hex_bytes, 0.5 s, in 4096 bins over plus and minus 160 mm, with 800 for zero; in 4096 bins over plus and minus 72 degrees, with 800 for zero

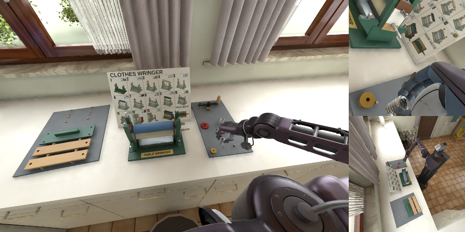R 213 474 314, 0 100 1, -63 -1 77, 14, tips 13 26 104, 20 53 105, 5 52 105, -8 35 47, -18 35 43. Base. Head -28 46. Camera 563, 0 72 69, 100 0 0

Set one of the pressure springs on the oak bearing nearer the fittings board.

A69B9E37780C802647FE98068457E57FA7D67E88037E57F47F48097F87FB8107F9800800800800800
